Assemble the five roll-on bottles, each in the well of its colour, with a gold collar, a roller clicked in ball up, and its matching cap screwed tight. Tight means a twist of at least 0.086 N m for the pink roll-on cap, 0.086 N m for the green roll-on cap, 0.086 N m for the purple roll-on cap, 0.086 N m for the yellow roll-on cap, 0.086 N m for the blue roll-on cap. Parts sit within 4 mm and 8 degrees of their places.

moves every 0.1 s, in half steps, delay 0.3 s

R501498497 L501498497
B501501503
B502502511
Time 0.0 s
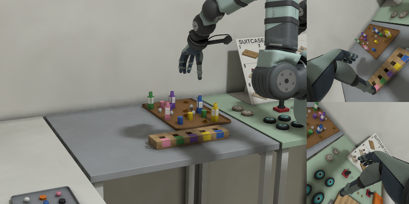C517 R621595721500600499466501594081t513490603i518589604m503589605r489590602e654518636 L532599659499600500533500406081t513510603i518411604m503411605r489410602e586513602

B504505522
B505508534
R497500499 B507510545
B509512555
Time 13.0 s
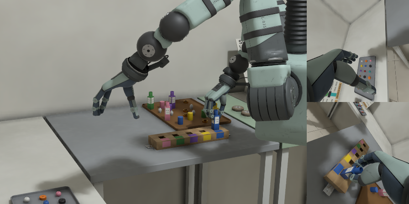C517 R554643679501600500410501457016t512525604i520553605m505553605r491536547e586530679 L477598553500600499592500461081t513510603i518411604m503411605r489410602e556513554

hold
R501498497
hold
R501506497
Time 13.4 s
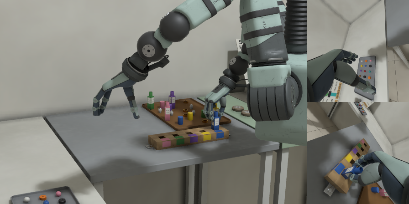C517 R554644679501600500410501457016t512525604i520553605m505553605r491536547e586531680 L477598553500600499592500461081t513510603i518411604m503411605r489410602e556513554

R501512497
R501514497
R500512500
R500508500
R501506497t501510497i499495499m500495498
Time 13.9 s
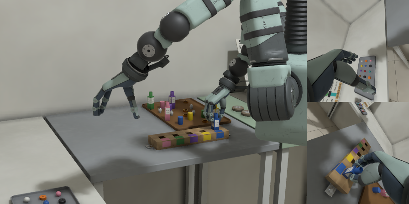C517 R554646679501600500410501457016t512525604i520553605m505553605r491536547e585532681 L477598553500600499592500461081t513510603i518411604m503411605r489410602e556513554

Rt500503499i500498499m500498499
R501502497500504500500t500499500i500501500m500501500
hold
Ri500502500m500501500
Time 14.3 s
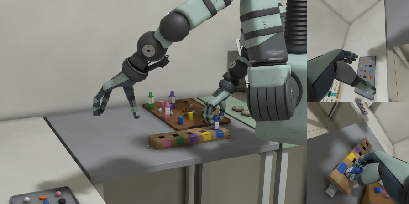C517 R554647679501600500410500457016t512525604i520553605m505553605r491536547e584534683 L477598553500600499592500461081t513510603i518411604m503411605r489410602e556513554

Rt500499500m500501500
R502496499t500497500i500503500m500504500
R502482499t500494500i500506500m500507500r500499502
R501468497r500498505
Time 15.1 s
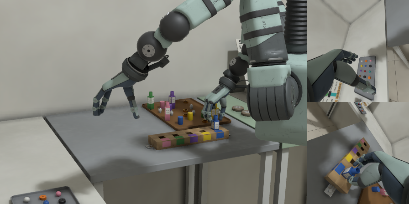C517 R554643679501600500409500459030t512518604i520560605m505560605r491535550e585531681 L477598553500600499592500461081t513510603i518411604m503411605r489410602e556513554

R511482581498474501500
R512490604500466500500
R513498614500462500500
R514502609500462500500
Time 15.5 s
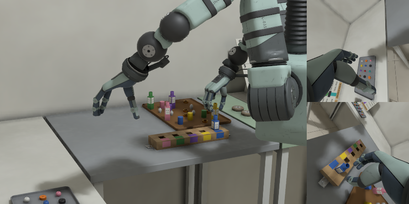C517 R555636686501600500413501451031t513517604i520561605m505561605r491534555e589527676 L477598553500600499592500461081t513510603i518411604m503411605r489410602e556513554

R514508597500468500500
R509512577502474499500
R506516549502484499500
R505514526502490499500
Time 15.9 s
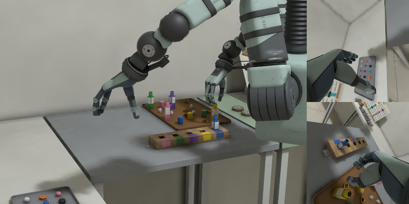C517 R558636709500600500429500430031t513517604i520561605m505561605r491534555e593536688 L477598554500600499592500461081t513510603i518411604m503411605r489410602e556513554

R503508508
hold
hold
hold
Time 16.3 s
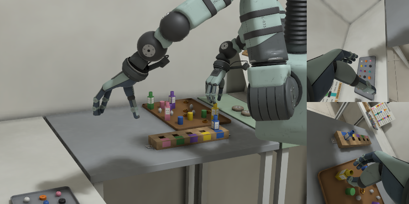C517 R559639719501600500437501422031t513517604i520561605m505561605r491534555e595546696 L477598553500600499592500461081t513510603i518411604m503411605r489410602e556513554

hold
hold
hold
R499496496
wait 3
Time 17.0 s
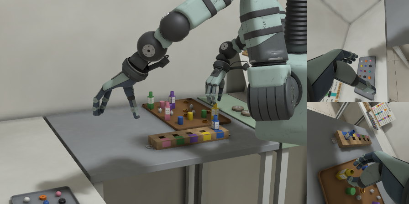C517 R559639719501600501437501422031t513517604i520561605m505561605r491534555e595546696 L477598553500600499592500461081t513510603i518411604m503411605r489410602e556513554

R502510499
R502522499500498500500
R501532497
R499536498501498502500
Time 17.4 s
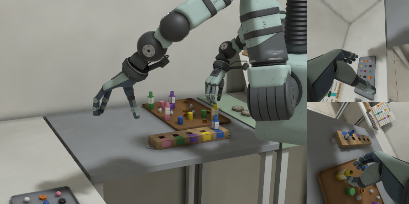C517 R559639719501600501437501422031t513517604i520561605m505561605r491534555e595546696 L477598553500600499592500461081t513510603i518411604m503411605r489410602e556513554

R499528498
R501516497500500500500t500502500m500499500
R501506497500502500500t500505500i500497500m500496500
R501500497500504500500
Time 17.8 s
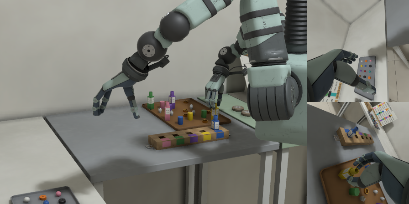C517 R559645719501600501438501422031t513517604i520561605m505561605r491534555e593550698 L477598553500600499592500461081t513510603i518411604m503411605r489410602e556513554

Rt500504500i500497500m500496500
Rt500504500i500497500m500496500
Rt500504500i500497500m500496500
Ri500497500m500496500
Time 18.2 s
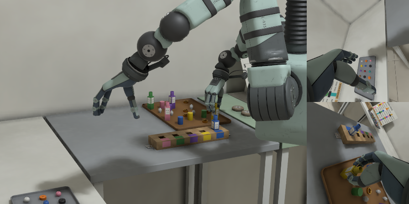C517 R559648719500600500437500422025t513521604i520559605m505558605r491534555e593552699 L477598553500600499592500461081t513510603i518411604m503411605r489410602e556513554

R501496497t500504500i500497500m500496500
R501494497t499499500i500497500m500501500
R501488497t500501500i500501501m500499500
R501478497t500507498i500499500m500497499
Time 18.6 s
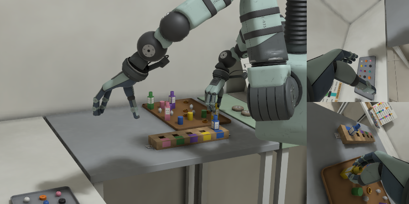C517 R559648719501600500437501423018t513524605i520556605m505555605r491534555e593552699 L477598553500600499592500461081t513510603i518411604m503411605r489410602e556513554

R501468497t501513496i499497499m500494498r500500498
R501462496t501515495i499494498m500493497
R501468496r500500497
R501478497t501513496i499493498m500492497
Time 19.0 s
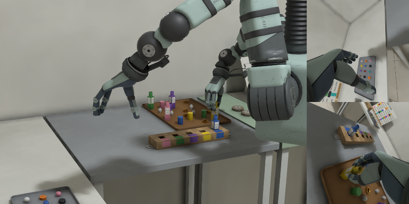C517 R559645719501600500436501423017t513525605i520555606m505554606r491534555e594549697 L477598553500600499592500461081t513510603i518411604m503411605r489410602e556513554

R502488499r500500498
Rr500500498
Rr500500498
hold
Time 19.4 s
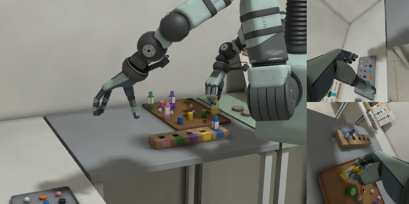C517 R559640719501600500436501423015t513526604i520555605m505554605r491534552e595546696 L477598553500600499592500461081t513510603i518411604m503411605r489410602e556513554

R501496496r500501498
R499488490500502500500
R495478480500504500500
R487472456500510500500r500501498
R479470433500516500500
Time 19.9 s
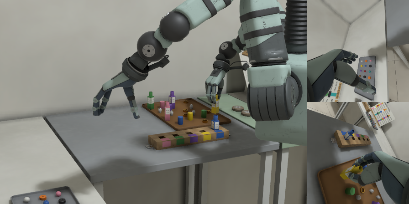C517 R559639719501600500437501423015t513526604i520555605m505554605r491534550e595546696 L477598553500600499592500461081t513510603i518411604m503411605r489410602e556513554

R473474414500522500500
R472480404500524500500
R470488398500526500500
R468494399500526500500
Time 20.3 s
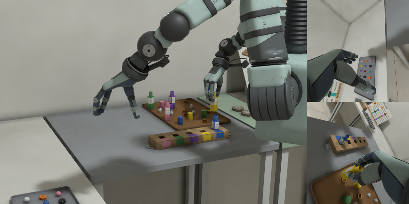C517 R556634711501600500431500427015t513526604i520555605m505554605r491535548e593538690 L477598553500600499592500461081t513510603i518411604m503411605r489410602e556513554

R468504401500524500500
R470512407501522502500
R475520422501520502500
R483526443500514500500
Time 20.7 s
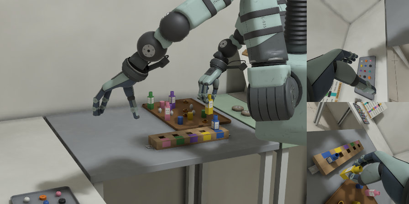C517 R549632691501600500419501441015t513526604i520555605m505554605r491535547e588528678 L477598553500600499592500461081t513510603i518411604m503411605r489410602e556513554

R490526465500508500500
R497520484
R500512494
hold
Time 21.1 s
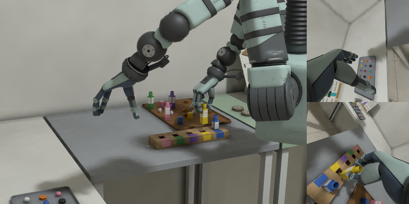C517 R543636675501600500412501453015t513526604i520555605m505554605r491535547e582526671 L477598553500600499592500461081t513510603i518411604m503411605r489410602e556513554

R502498499
hold
hold
hold
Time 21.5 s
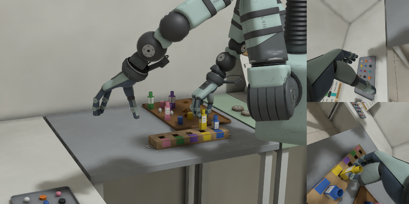C517 R543639673501600500411501454015t513526604i520555605m505554605r491535547e580528672 L477598553500600499592500461081t513510603i518411604m503411605r489410602e556513554

hold
R503500501
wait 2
R501498497
hold
R501502497
R499510498500502500500
R500514500
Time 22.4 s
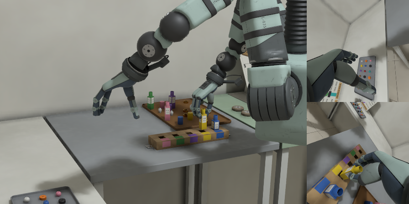C517 R543639673501600500411501454015t513526604i520555605m505554605r491535547e580528672 L477598553500600499592500461081t513510603i518411604m503411605r489410602e556513554

R502514499
R502512499
R502510499
R502508499
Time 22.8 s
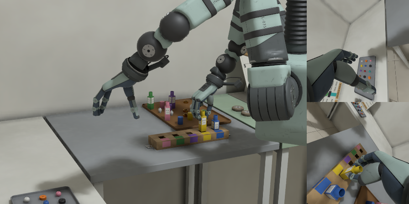C517 R543641673501600500411501455015t513526604i520555605m505554605r491535547e579529673 L477598553500600499592500461081t513510603i518411604m503411605r489410602e556513554

hold
hold
hold
R502504499
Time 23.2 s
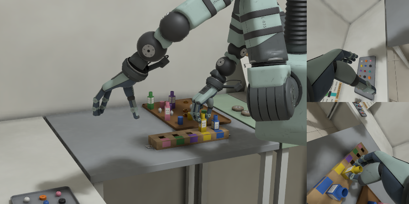C517 R543643674501600500411501455015t513526604i520555605m505554605r491535547e578531675 L477598553500600499592500461081t513510603i518411604m503411605r489410602e556513554

R502512499
R500514500t500513496i500494498m499491496r500501500
R501512502
R503508501
R504506499t500510497i499496499m500494497
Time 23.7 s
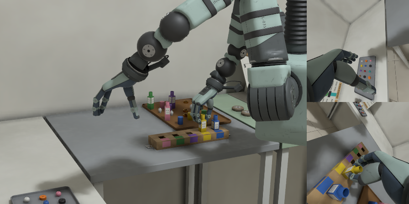C517 R543645674501600500411501455015t513526604i520555605m505554605r491535547e577532676 L477598553500600499592500461081t513510603i518411604m503411605r489410602e556513554

R501504497500502500500t500503499i500499500m500498499
R501502497500504500500t501500500i500501500m500501500
Rt500499500
Ri500501500m500501500
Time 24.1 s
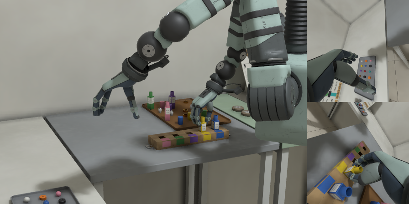C517 R543647674501600500411501455015t513526604i520554605m505553605r491536547e576534678 L477598553500600499592500461081t513510603i518411604m503411605r489410602e556513554

Ri500502500m500501500
R502496499t500498500i500503500m500504500
R502484499t500494500i500506500m500506500r500499502
R501468497r500498505
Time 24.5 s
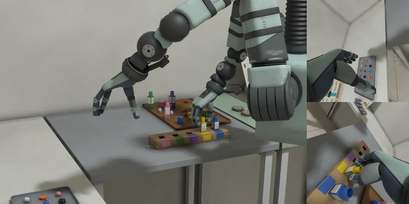C517 R543647674501600500410501457019t513524604i520555605m505555605r491536547e576534678 L477598553500600499592500461081t513510603i518411604m503411605r489410602e556513554

R501456497i500503500r500498506
R501452502500502500500r500499505
R496458518500510500500r500499504
R491470541500518500500m501500500
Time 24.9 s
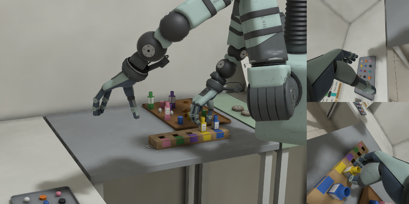C517 R543644674501600500410501457028t513520604i520560605m505560605r491535549e578532676 L477598553500600499592500461081t513510603i518411604m503411605r489410602e556513554

R484480565500528500500
R478484579500536500500
R476486586500540500500
R476490586500540500500
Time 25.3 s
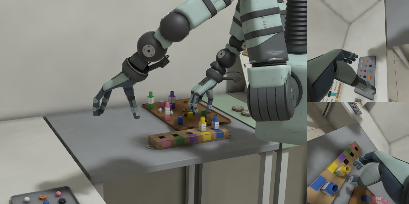C517 R541636678501600500407501463031t513518604i520561605m505561605r491533555e582526672 L477598553500600499592500461081t513510603i518411604m503411605r489410602e556513554

R476492586501540502500
R476494584501538502500
R476496586500540500500
R476496586502540499500
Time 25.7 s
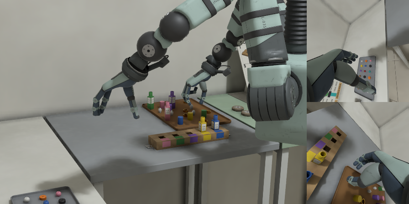C517 R537633696501600500401501489031t513518604i520561605m506561605r491533555e583527674 L477598553500600499592500461081t513510603i518411604m503411605r489410602e556513554

R478498584503540501500
R478498584503540501500
R478500584500538500500
R476500584500538500500
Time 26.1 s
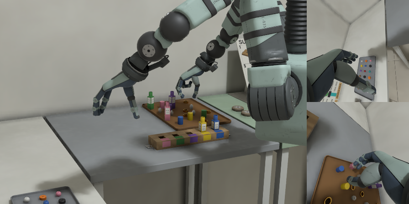C517 R532633715501600499402501518031t513518604i520561605m506561605r491533555e581531678 L477598553500600499592500461081t513510603i518411604m503411605r489410602e556513554

R476502586501540502500
R476504584503540501500
R478508584503540501500
R477510582502538499500
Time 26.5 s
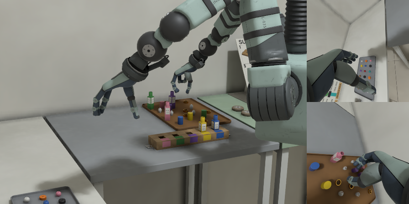C517 R527633733501600499411502545031t513518604i520561605m506561605r491533555e578537682 L477598553500600499592500461081t513510603i518411604m503411605r489410602e556513554

R480510572500534500500
R485514560501528502500
R490514539503518501500
R494514521502510499500
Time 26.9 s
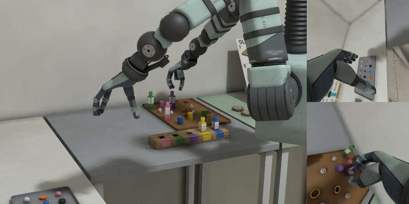C517 R522635751501600499427501569031t513518604i520561605m506561605r491533555e573547687 L477598553500600499592500461081t513510603i518411604m503411605r489410602e556513554

hold
hold
R501496497
hold
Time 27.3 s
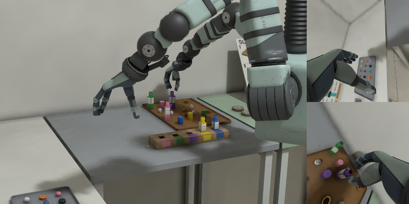C517 R519639761501600499438501579031t513518604i520561605m506561605r491533555e570555690 L477598554500600499592500461081t513510603i518411604m503411605r489410602e556513554

R501500497
R501510497
R501522497501498502500
R503534497
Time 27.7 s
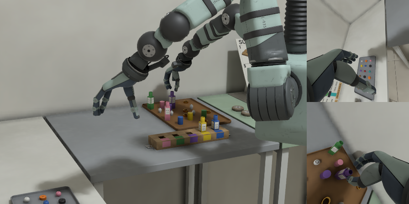C517 R519639761501600499439501579031t513518604i520561605m506561605r491533555e570556690 L477598553500600499592500461081t513510603i518411604m503411605r489410602e556513554

R503538497500498500500
R501530497
R501518496t500501500i500499500m500499500
R501506496500502500500t500504500i500496500m500496500
